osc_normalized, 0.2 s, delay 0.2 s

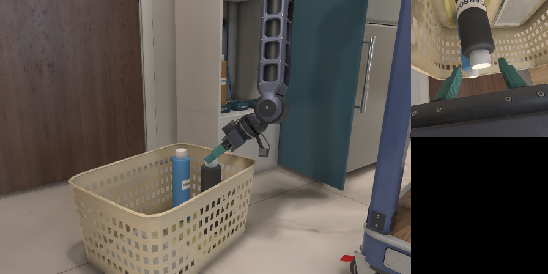R 708 373 265, 65 36 -67, -48 87 0, 68. Camera 60 1016 567, 70 -66 -26, -68 -73 1

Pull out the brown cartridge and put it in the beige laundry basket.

[0.041, -0.205, 0.200, 0.001, 0.002, -0.040, -0.24]
